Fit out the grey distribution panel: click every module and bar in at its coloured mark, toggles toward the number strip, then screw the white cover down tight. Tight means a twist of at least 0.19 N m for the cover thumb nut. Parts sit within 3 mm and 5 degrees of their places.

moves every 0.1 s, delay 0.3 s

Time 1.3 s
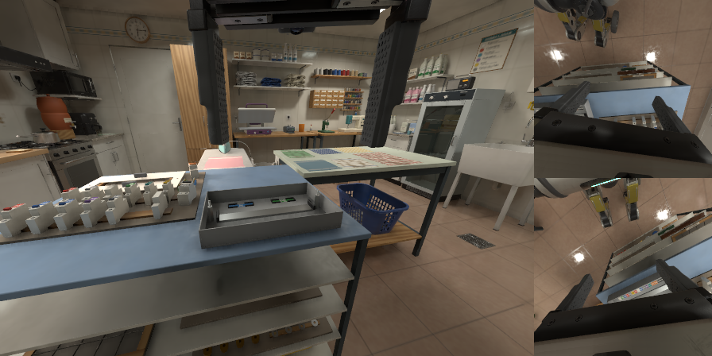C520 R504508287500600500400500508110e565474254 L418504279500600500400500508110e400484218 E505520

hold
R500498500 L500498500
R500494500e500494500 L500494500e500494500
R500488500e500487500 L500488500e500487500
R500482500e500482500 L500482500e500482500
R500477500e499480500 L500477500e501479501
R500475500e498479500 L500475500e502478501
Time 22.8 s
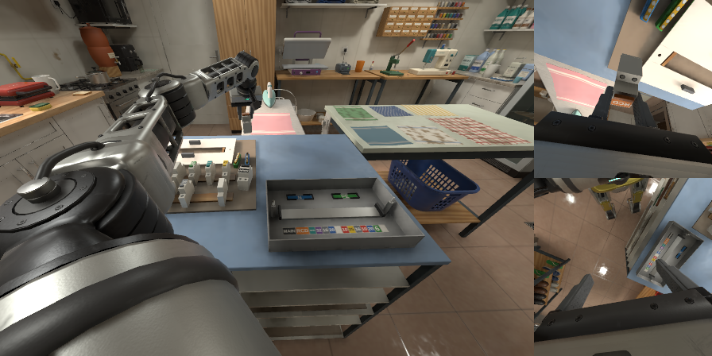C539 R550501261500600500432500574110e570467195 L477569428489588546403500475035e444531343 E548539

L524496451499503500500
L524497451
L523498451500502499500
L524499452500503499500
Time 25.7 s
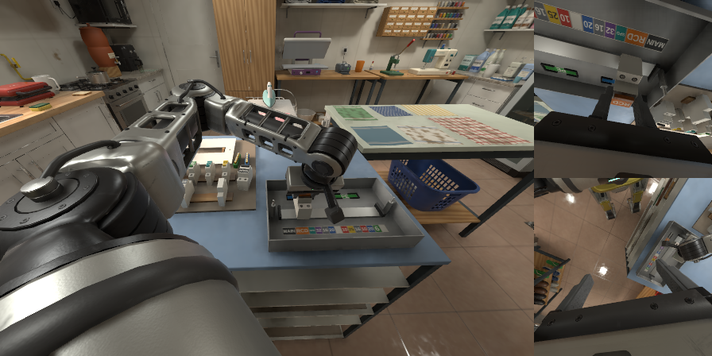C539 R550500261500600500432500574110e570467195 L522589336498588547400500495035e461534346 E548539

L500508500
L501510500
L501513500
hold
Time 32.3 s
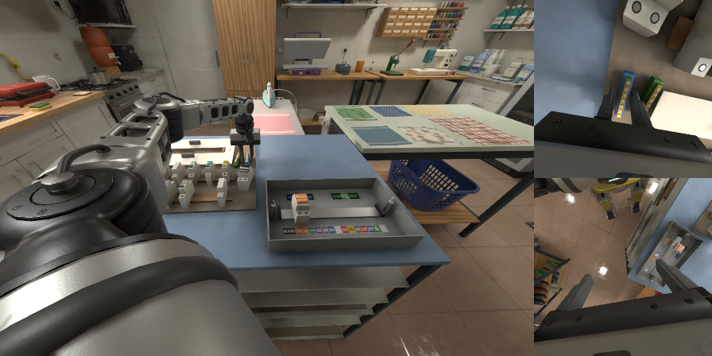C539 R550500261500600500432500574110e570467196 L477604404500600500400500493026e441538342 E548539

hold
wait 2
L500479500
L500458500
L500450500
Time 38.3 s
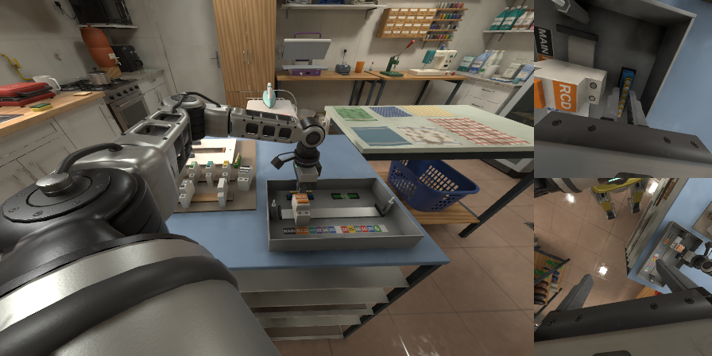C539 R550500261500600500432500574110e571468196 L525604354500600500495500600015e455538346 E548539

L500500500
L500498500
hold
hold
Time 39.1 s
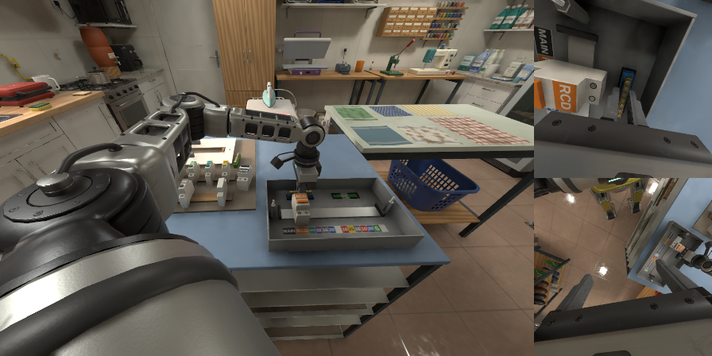C539 R550500261500600500432500574110e570467196 L525604354500600500495500600015e454538345 E548539

hold
L500498500
L500482500
Re500500499 L500465500e498486500
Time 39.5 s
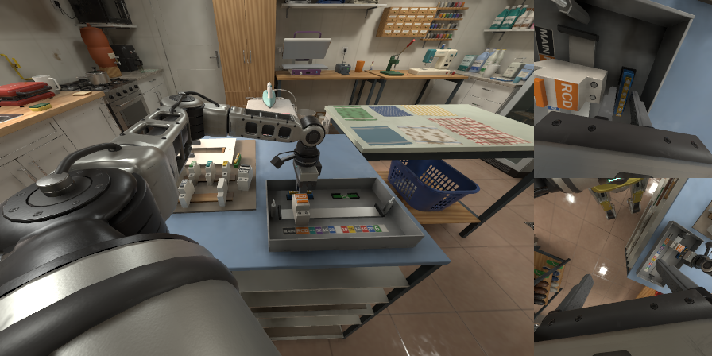C539 R550500261500600500432500574110e570467196 L525603354501600500495500600025e453538345 E548539

L500458500e499484500
L499460500500497500500e498485499
L493471502500485500500
L486482505499472501500
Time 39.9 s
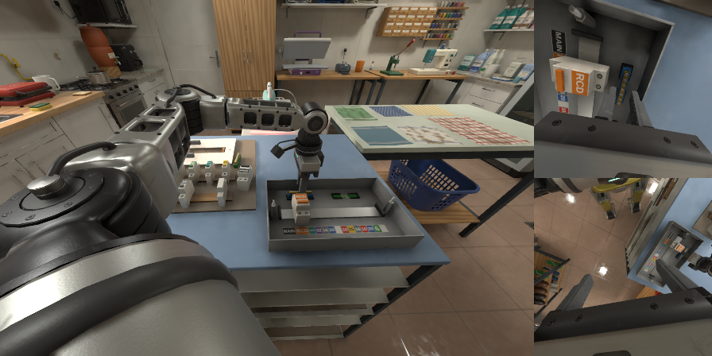C539 R550501261500600500432500574110e570467196 L525591354501600500495500600025e453533345 E548539

L483488507499465500500
L482493508500464500500
L480495508500465500500
L480495508500465500532
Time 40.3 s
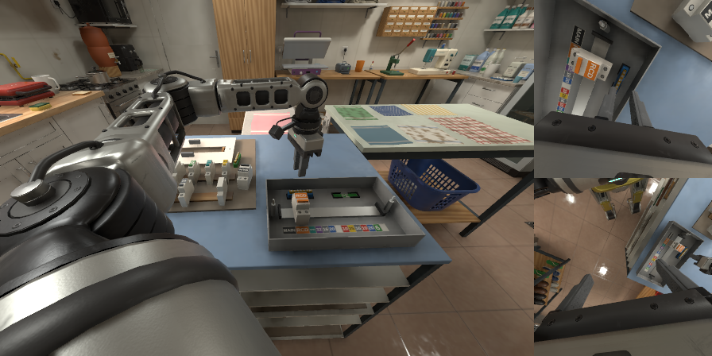C539 R550500261500600500432500574110e570467196 L520580356500600500459500591025e448529344 E548539

L480496508500465500500
L480498508500464500500e484498495
L480499507500464500500
L480499507500465500500
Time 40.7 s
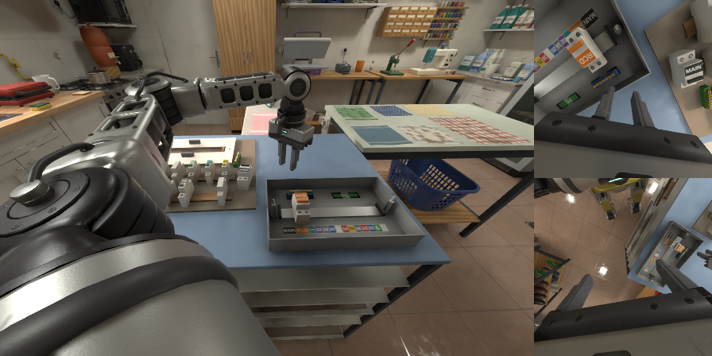C539 R550500261500600500432500574110e570467196 L510578359500600500414500551057e441530342 E548539

L479499508500465501500
L479500508500465500500
L479501508500465500500
R500500500 L480501508500465500500
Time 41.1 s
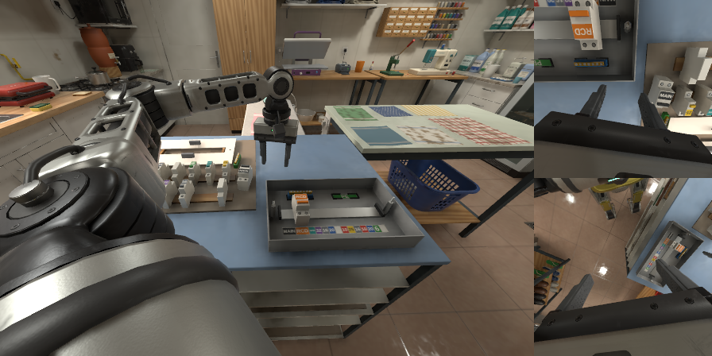C539 R550501261500600500432500574110e570467196 L502578362500600500400500506057e433531340 E548539

L480501508500465500500
L480502508500464500500
L480504508500464500500
L480505508500465500500
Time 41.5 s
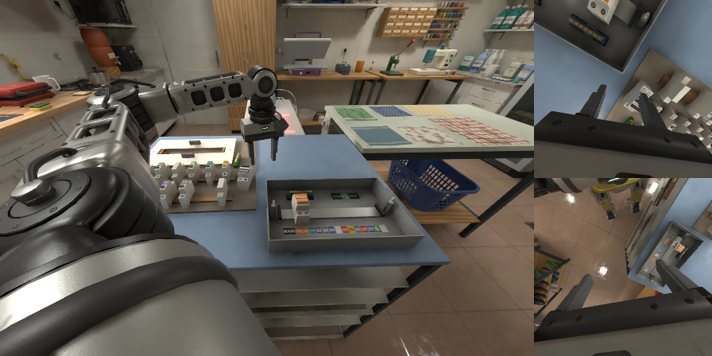C539 R550501261500600500432500574110e570467196 L492578366500600500411500454057e427532336 E548539

L480506508500465500500
L481507507500466500500
L486509505500470500500
L491510504500475500500
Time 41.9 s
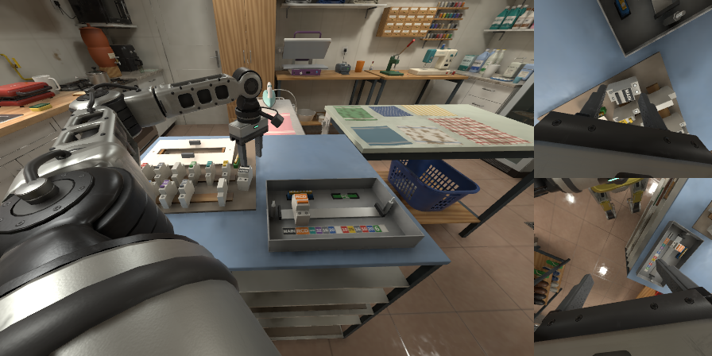C539 R550501261500600500432500574110e570467196 L483581369500600500449500414057e421534333 E548539

L495508502500484500500
L498504501500492500500
L500502500500496500500
L500501500500499500500
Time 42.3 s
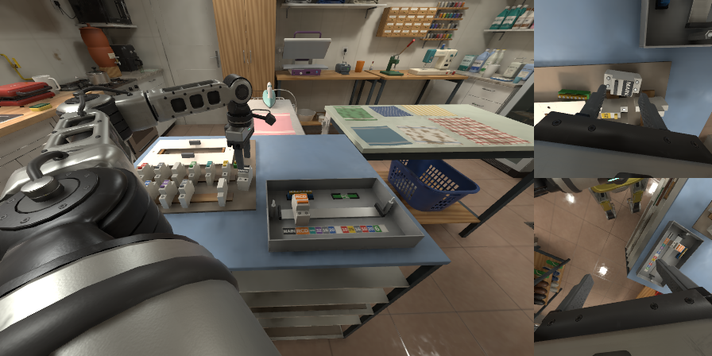C539 R550501261500600500432500574110e570467196 L479585371500600500485500401057e419534331 E548539

hold
hold
hold
L501515500
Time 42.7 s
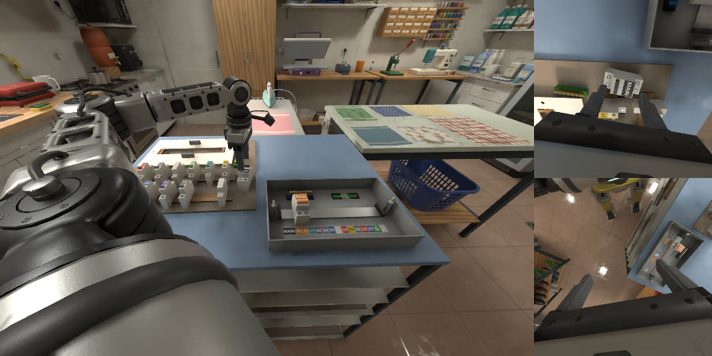C539 R550501261500600500432500574110e570467196 L478585371500600500487500401057e419534331 E548539

L501529500
L500525500
L500513501
hold
L500501500
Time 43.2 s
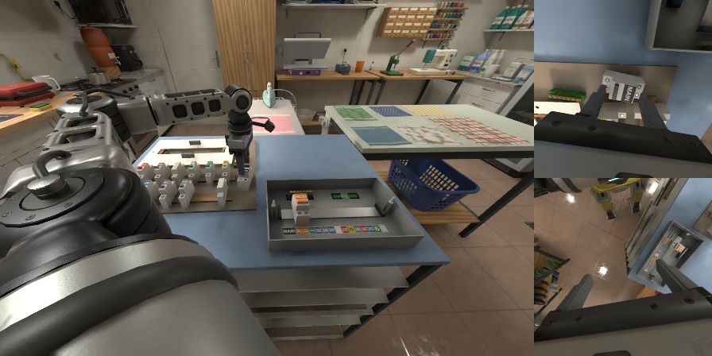C539 R550501261500600500432500574110e570467196 L479593371500600500487500401057e419535331 E548539

L500500500500499500477
hold
hold
hold
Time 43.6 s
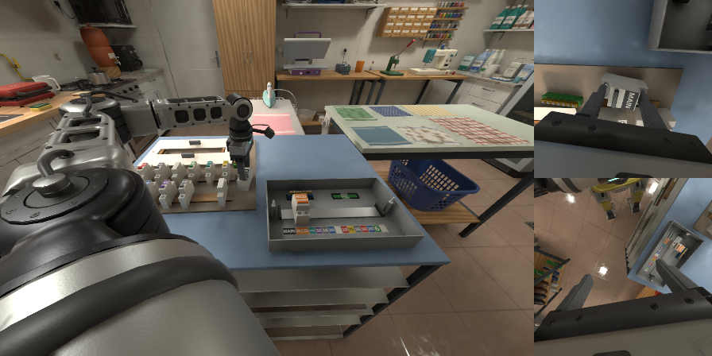C539 R550501261500600500432500574110e570467196 L479595371500600500487500401056e419535331 E548539

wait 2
L500479500
L500458500
L500449500
L501453499500503500500
